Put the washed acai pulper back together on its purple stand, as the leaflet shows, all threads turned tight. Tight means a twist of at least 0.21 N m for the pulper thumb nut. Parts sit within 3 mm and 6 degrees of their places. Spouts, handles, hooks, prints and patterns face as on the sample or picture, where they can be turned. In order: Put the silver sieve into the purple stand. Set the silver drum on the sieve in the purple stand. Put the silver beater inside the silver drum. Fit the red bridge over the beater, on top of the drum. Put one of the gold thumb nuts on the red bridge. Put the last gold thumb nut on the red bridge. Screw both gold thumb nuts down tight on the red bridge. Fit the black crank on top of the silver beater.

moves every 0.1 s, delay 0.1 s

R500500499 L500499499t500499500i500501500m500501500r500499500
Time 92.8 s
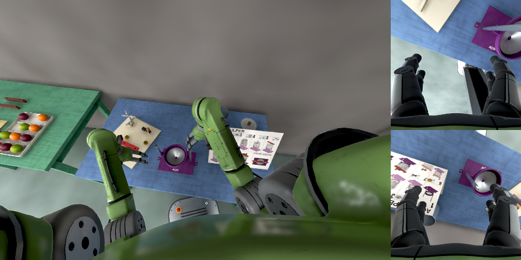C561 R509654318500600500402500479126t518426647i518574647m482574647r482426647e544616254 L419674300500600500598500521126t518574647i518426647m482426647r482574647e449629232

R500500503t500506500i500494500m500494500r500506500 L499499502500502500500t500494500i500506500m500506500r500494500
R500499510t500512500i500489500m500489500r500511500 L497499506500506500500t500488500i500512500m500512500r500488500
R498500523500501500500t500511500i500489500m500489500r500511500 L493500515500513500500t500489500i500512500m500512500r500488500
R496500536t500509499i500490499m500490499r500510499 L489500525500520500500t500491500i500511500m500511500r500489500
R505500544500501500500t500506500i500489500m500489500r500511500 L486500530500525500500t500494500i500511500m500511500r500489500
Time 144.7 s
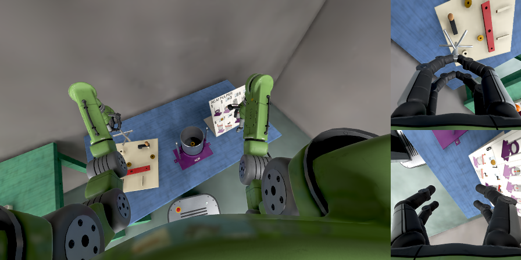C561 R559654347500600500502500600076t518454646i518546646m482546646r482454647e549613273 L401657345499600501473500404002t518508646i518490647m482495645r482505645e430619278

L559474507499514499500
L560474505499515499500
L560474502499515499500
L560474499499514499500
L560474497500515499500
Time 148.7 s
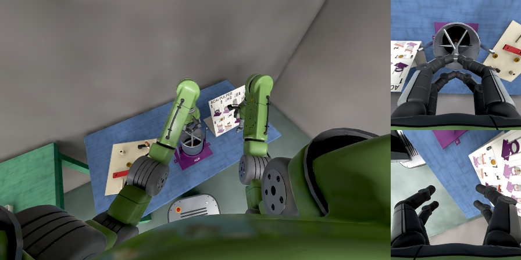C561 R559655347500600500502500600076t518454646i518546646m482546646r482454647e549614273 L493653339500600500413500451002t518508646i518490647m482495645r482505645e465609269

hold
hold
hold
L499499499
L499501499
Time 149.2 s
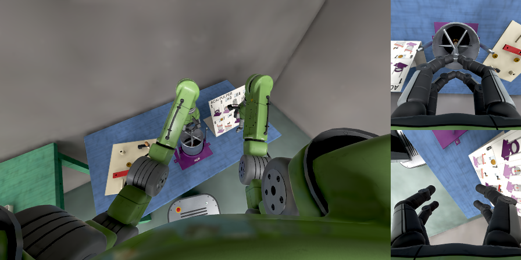C561 R559655347500600500502500600076t518454646i518546646m482546646r482454647e549614273 L493653338500600500413500451002t518508646i518490647m482495645r482505645e465610269

L499502499
L499503498
L499504498
L499504498
L500504499
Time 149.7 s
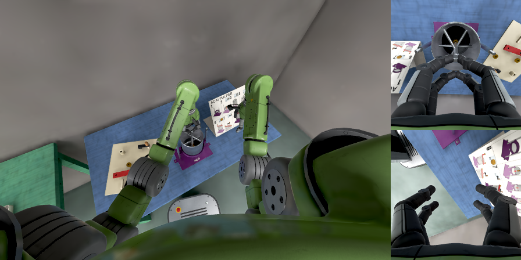C561 R559655347500600500502500600076t518454646i518546646m482546646r482454647e549614273 L493655338500600500413500451002t518508646i518490647m482495645r482505645e465611269

L499504499
L499504499
L499504499
L500504498
L499504498
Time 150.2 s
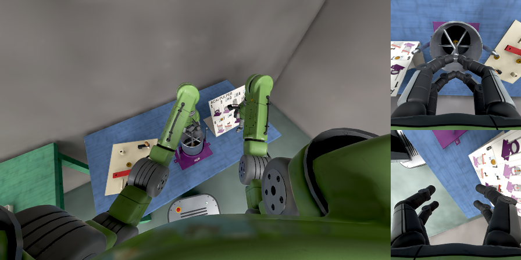C561 R559655347500600500502500600076t518454646i518546646m482546646r482454647e549614273 L493658339500600500413500451002t518508646i518490647m482495645r482505645e465613268

L499504498
L499504499
L499504499
L499504499
L499503498
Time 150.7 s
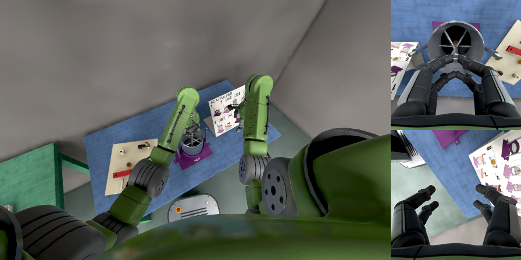C561 R559655347500600500502500600076t518454646i518546646m482546646r482454647e549614273 L493662338500600500413500451002t518508646i518490647m482495645r482505645e465614268

hold
hold
hold
L500499499t500489495i500518492m500515493r500485493
Lt501500500i500501500m500501500r500499500
Lt500501500i500499500m500499500r500501500
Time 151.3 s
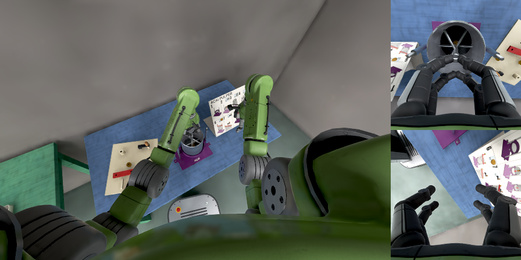C561 R559655347500600500502500600076t518454646i518546646m482546646r482454647e549614274 L493662339500600500413500451005t519510647i518488647m482494646r482507646e465615268

Lt500501499i500499499m500499499r500501499
Lt500501499i500499499m500499499r500501499
Lt500502500i500498500m500498500r500502500
Lt500508500i500492500m500491501r500508501
L499498499t500507500i500494500m500491501r500509501
L499493499i500496500m500492501
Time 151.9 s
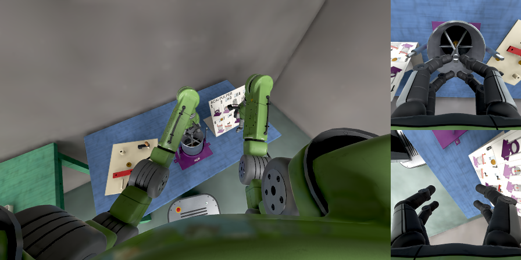C561 R559655347500600500502500600076t518454646i518546646m482546646r482454647e549614274 L493661339500600500413500451020t519518646i518482647m482485646r482515646e465614268

L499488498r500504500
L498485498t500506500i500495500m500492500r500508500
L496484498500499500500t500511500i500489500m500487500r500513500
L488488497500496501500t500511500i500488500m500488500r500513500
L478495494500493500500i500492500
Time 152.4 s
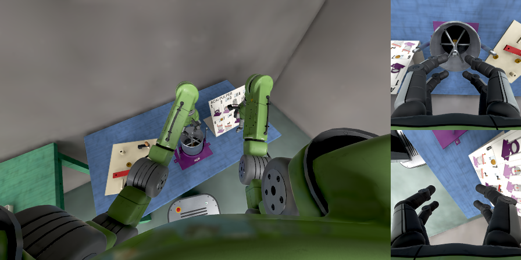C561 R559655347500600500502500600076t518454646i518546646m482546646r482454647e549614274 L490655338500600500415500448041t519529646i518471647m482472647r482529646e464611268

L463502491500489500500m500496500
L452508490500485500500
L446516489500483500500e480514484
L444523488499482500500
L445527486499482501500
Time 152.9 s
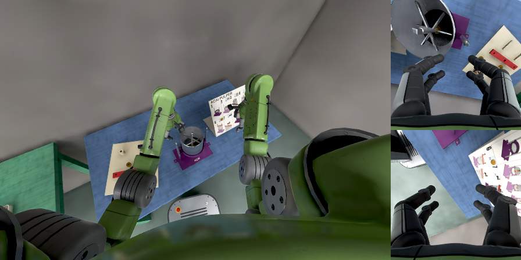C561 R559654347500600500502500600076t518454646i518546646m482546646r482454647e549613274 L466660333501600500431500427045t519530646i518469647m482469647r482531646e454615259

L447528485500483501500
L447529482500483501500
L448529480500483501500
L449529478500483501500
L450529476500483501500
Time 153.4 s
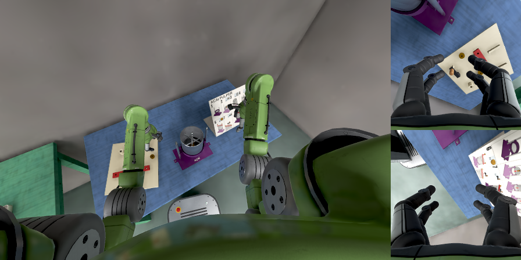C561 R559654347500600500502500600076t518454646i518546646m482546646r482454647e549613274 L437676324500600499458500409045t519530646i518469647m482469647r482531646e447623248

L451529474501483501500
L452529472501483501500
L454528470500483501500
L455529468500483501500
L455529468500483501500
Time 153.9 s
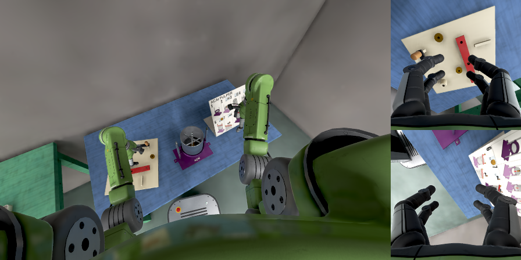C561 R559654347500600500502500600076t518454646i518546646m482546646r482454647e549614274 L411692309501600500490500401045t519530646i518469647m482469647r482531646e445629239

L455529468500483501500
L458529471500484501500
L463528474500486501500
L473522482500490501500
L484514489500494501500
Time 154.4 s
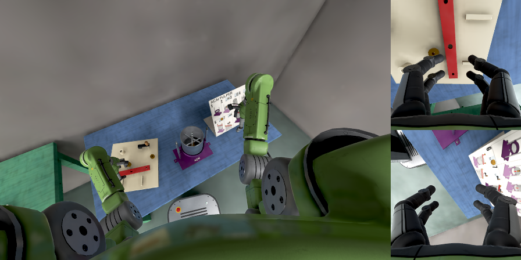C561 R559654347500600500502500600076t518454646i518546646m482546646r482454647e549614274 L390708294501600500518500402045t519530646i518469647m482469647r482531646e442633238

L493506495
hold
hold
hold
hold
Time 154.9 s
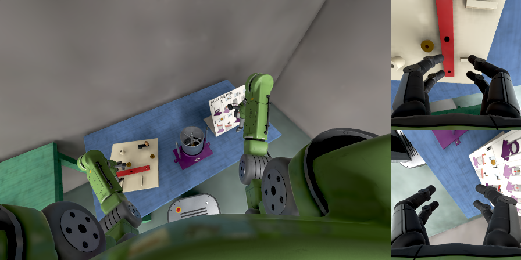C561 R559654347500600500502500600076t518454646i518546646m482546646r482454647e549614274 L389709293500600500519500402045t519530646i518469647m482469647r482531646e441633239

hold
L501500500
hold
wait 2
B502496501
B508485505
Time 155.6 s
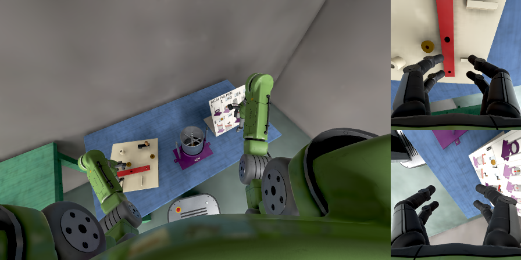C561 R559653347500600500502500600076t518454646i518546646m482546646r482454647e550614274 L390709294500600500519500402045t519530646i518469647m482469647r482531646e442633239

B515473510
B519466512
B517468511
B511479507
hold
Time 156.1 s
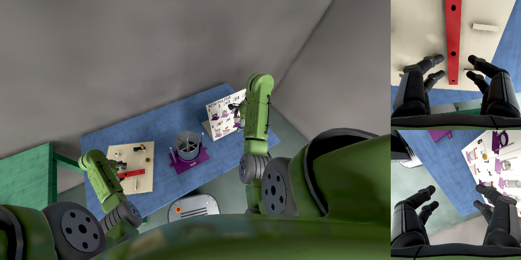C561 R558655346499600499502501600076t518454646i518546646m482546646r482454647e546613272 L388709292499600499519499402045t519530646i518469647m482469647r482531646e438633236

hold
hold
hold
hold
hold
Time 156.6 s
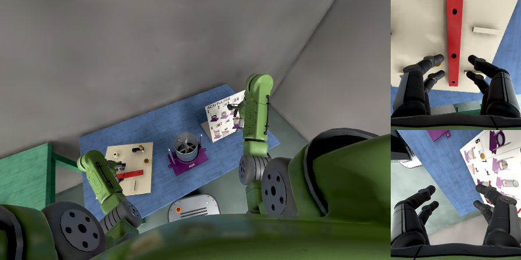C560 R560653348501600501502499600076t518454646i518546646m482546646r482454647e552614276 L391710295501600500519500402045t519530646i518469647m482469647r482531646e444634241

hold
hold
hold
hold
L502501499e502507499
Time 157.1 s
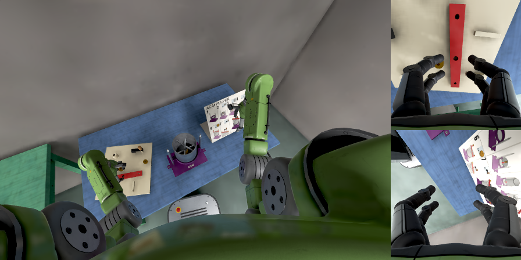C561 R559654347500600500502500600076t518454646i518546646m482546646r482454647e549613273 L389709293500600500519500402045t519530646i518469647m482469647r482531646e441633238

L508502501e503508498
L514504502e505504497
L516505503
L512509501
L506513500
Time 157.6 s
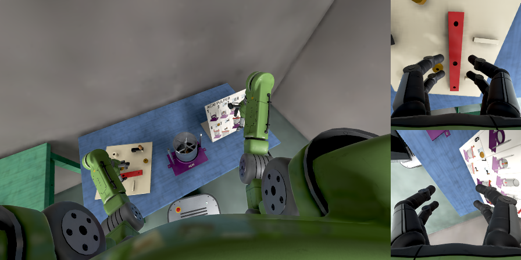C561 R559652347500600500502500600076t518454646i518546646m482546646r482454647e549613274 L395711294500600500519500402045t519530646i518469647m482469647r482531646e444634236

L502520500501500499500
L500524499
L500518499
L501508499
L501502499
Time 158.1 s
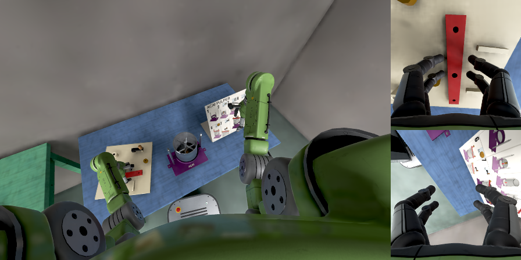C561 R559652347500600500502500600076t518454646i518546646m482546646r482454647e550613274 L396720295501600500519500402045t519530646i518469647m482469647r482531646e443636238

hold
hold
hold
L500501501500500501500
L501503502t500498500i500503500m500503500r500498500
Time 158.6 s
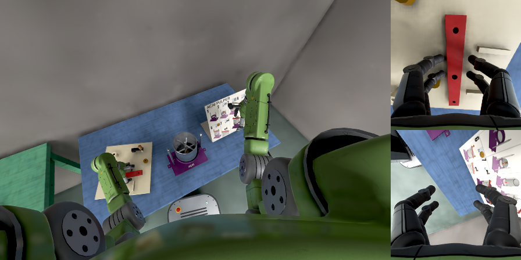C561 R559652347500600500502500600076t518454646i518546646m482546646r482454647e549613274 L396721295500600500519500402045t519530646i518469647m482469647r482531646e443636238

Lt500492500i500509500m500509500r500492500
L502502500t500489500i500511500m500512500r500489500
Lt500493500i500507500m500507500r500492500
L501502498t500498499i500505498m500504498r500497499
Lt500495497i500510496m500509496r500492497
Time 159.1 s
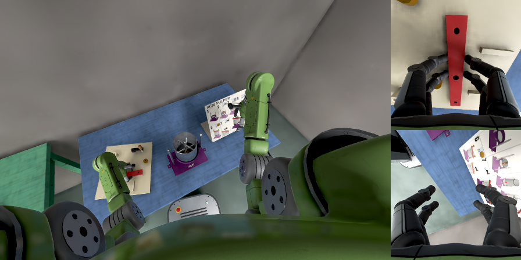C561 R559652347500600500502500600076t518454646i518546646m482546646r482454647e549613274 L396721296500600501519501402029t519522647i518477647m482478647r482523647e443636238

Lt500491496i500515494m500515494r500487495
hold
Li500513496m500513496
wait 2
L501493499
L501484499
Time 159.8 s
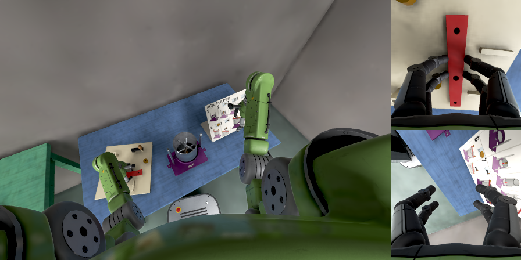C561 R559652347500600500502500600076t518454646i518546646m482546646r482454647e549613274 L396720295500600500519500402027t519522645i518479645m482479645r482522645e443636238

L500472501
L499462503
L498458514500499500500
L498459527
L502460539499497500500
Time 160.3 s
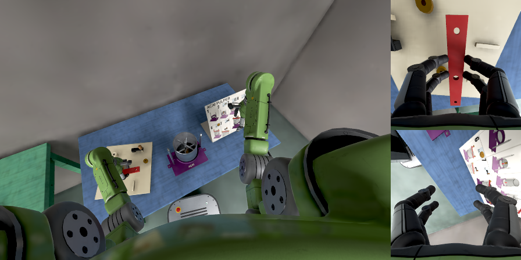C561 R559652347500600500502500600076t518454646i518546646m482546646r482454647e549613274 L396704300500600501520501402027t519522645i518479645m482479646r482522645e442632240

R500500500 L510461545499496500500
L527462538500496500500
L544462527501497500500
L554463516501496500500
L556462510500496499500
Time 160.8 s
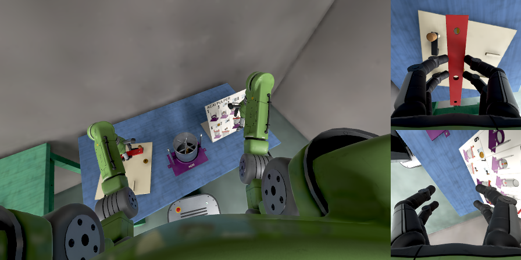C561 R560652347500600500502500600076t518454646i518546646m482546646r482454647e550612273 L410684319499600500526500403027t519522645i518479645m482479646r482522645e443623247

L556463508500496499500
L556463507500496499500
L556465506499496499500e510488503
L557467505499496499500e510493506
L559472504500496499500e511493508
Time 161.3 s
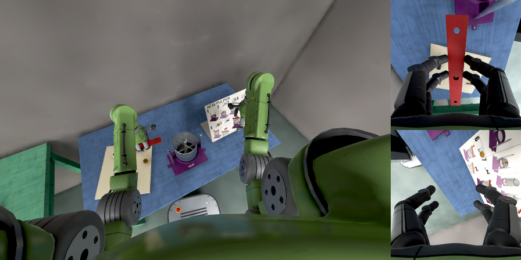C561 R559652347500600500502500600076t518454646i518546646m482546646r482454647e549612274 L443662324499600500534500406027t519522645i518479645m482479646r482522645e448616248

L561476503500496499500e513492510
L562480503500496499500e514493514
Re500501501 L562483504500496500500e516490516
L562488504500496499500
L559494503500496499500
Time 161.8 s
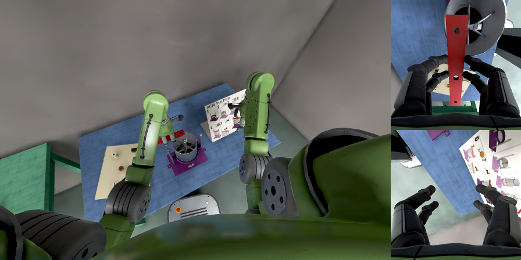C561 R559653347500600500502500600076t518454646i518546646m482546646r482454647e549613274 L473653326499600500540501409027t519522645i518479645m482479646r482522645e456611255

L548498502500496499500
L536499501500497499500
L521499500
L508499499
hold
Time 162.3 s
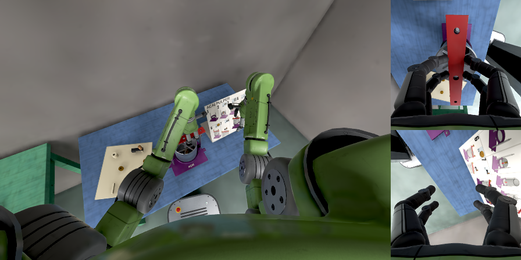C561 R559653347500600500502500600076t518454646i518546646m482546646r482454647e549613274 L493653327500600500545500411027t519522645i518479645m482479646r482522645e462609259

L499499499
hold
hold
hold
L499500499499500501500
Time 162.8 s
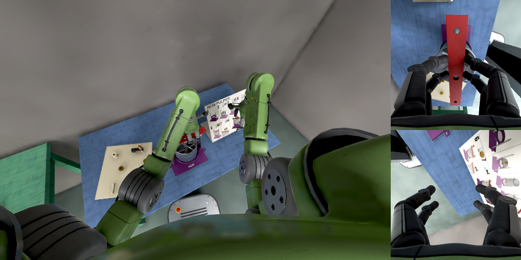C561 R559653347500600500502500600076t518454646i518546646m482546646r482454647e549613274 L493653328500600500545500411027t519522645i518479645m482479646r482522645e462609259

L498502499
L498503499499501502500
L498504498
L499504498499500501500
L499504498e501506502
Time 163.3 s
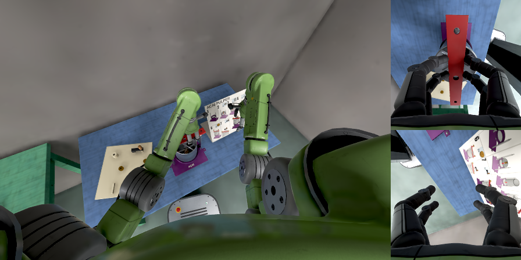C561 R559653347500600500502500600076t518454646i518546646m482546646r482454647e549613274 L493655328498600498544499410027t519522645i518479645m482479646r482522645e463609260

L499504499
L499504499
L499503499
L499504498
L500504498
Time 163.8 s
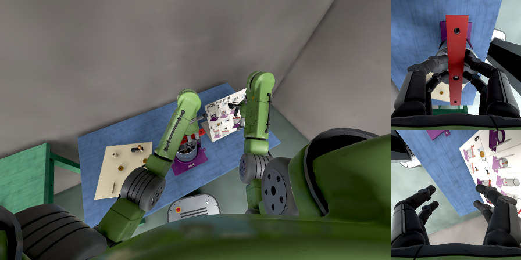C561 R559652347500600500502500600076t518454646i518546646m482546646r482454647e549612274 L493657328498600498544499410027t519522645i518479645m482479646r482522645e463611260

L500504498
L499504499
L499504499
L499504499
L499504499
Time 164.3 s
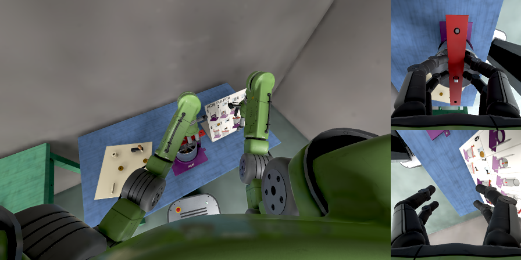C561 R559652347500600500502500600076t518454646i518546646m482546646r482454647e549612274 L493660328498600498544499410027t519522645i518479645m482479646r482522645e463612260

L499504498
L500504498
L500504499
L499503499
hold
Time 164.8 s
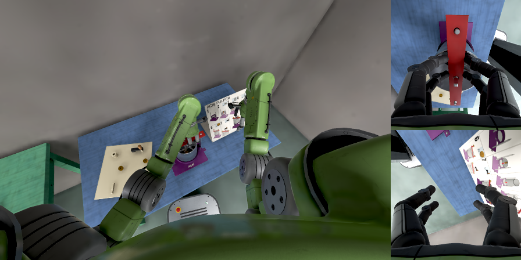C561 R559652347500600500502500600076t518454646i518546646m482546646r482454647e549612274 L493663328498600498544499410027t519522645i518479645m482479646r482522645e463614260

L499500498
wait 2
L499500499t500496499i500506499m500506498r500493498
Lt500499500i500501500m500501500r500499500
Lt500501500i500499500m500499500r500501500
Lt500502500i500498500m500498500r500501500
Lt500502500i500498500m500498500r500502500
L499499499t500503500i500497500m500497500r500503500
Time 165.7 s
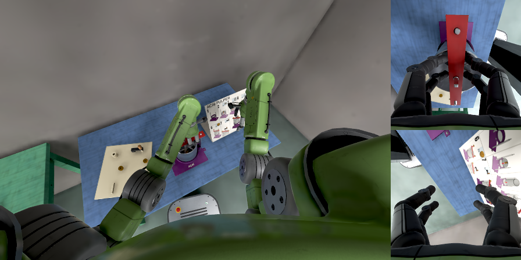C561 R559652347500600500502500600076t518454646i518546646m482546646r482454647e549612274 L493663328497600498544499410032t519524646i518476646m482477646r482525646e463614260

L499493499t500502500
L499486498i500498500m500497500
L498480499t500501501i500498501m500497501
L496476501t500502501i500498501r500501501
L487480505500498500500i500498501r500501501
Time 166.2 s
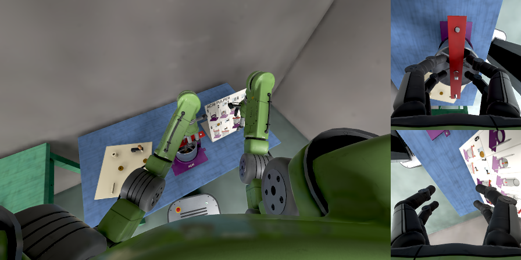C561 R559652347500600500502500600076t518454646i518546646m482546646r482454647e549612274 L492655328497600498544499410038t519527646i518473646m482473647r482527646e463609260

L475488511500495499500m500499500
L462498517500492499500r500501500
L452506521501491500500
L446515520501490500500
L443521514501490500500
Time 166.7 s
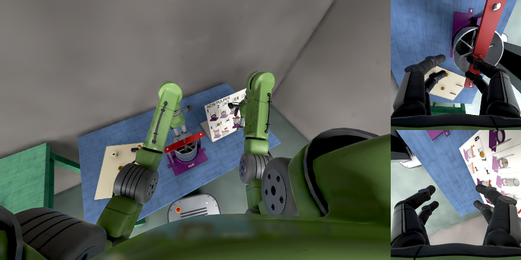C561 R559652347500600500502500600076t518454646i518546646m482546646r482454647e549612274 L471656337499600498557499418039t519528647i518472647m482472647r482528647e456609265

L443526503501490500500
L445529492501490500500
L448533482501490501500
L452536475501490501500
L455537471501491500500
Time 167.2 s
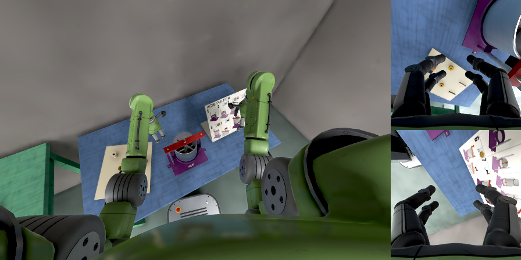C561 R559651347500600500502500600076t518454646i518546646m482546646r482454647e549612274 L442672333500600499571499430039t519528647i518472647m482472647r482529647e448618257

L457538468501491500500
L460538467501491501500
L462539468501491501500
L467540473501493501500
L474541478500495500500
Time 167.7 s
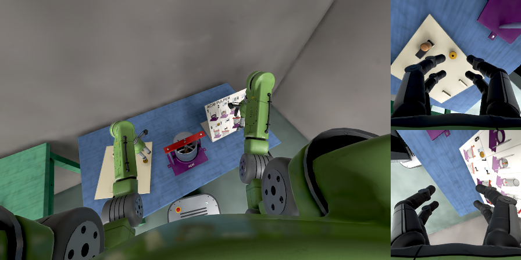C561 R559652347500600500502500600076t518454646i518546646m482546646r482454647e549612274 L421694317501600500582500442039t519528647i518472647m482472647r482529647e445628244

L485538487500497500500
L494532495
L499521498
L500510499
hold
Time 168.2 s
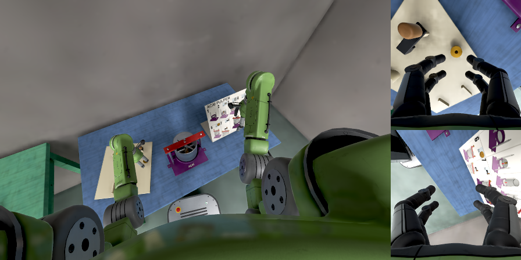C561 R559652347500600500502500600076t518454646i518546646m482546646r482454647e549612274 L417709313501600500583499445039t519528647i518472647m482472647r482529647e444632243

hold
hold
hold
L500501499500499501500
L500502499
L501503499
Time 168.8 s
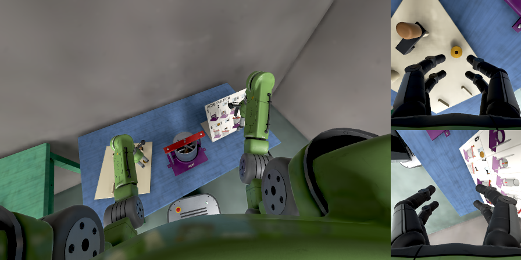C561 R559652347500600500502500600076t518454646i518546646m482546646r482454647e549612274 L417709313500600500584500445039t519528647i518472647m482472647r482529647e445632243

L501504499
L500507499
L500510499
L500516500501499500500
L500521500
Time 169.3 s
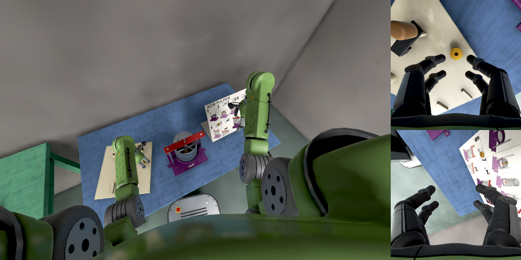C561 R559652347500600500502500600076t518454646i518546646m482546646r482454647e549612274 L417715313500600500584500446039t519528647i518472647m482472647r482529647e444633244

L500516499500500500500
L500508499
hold
L500500499
hold
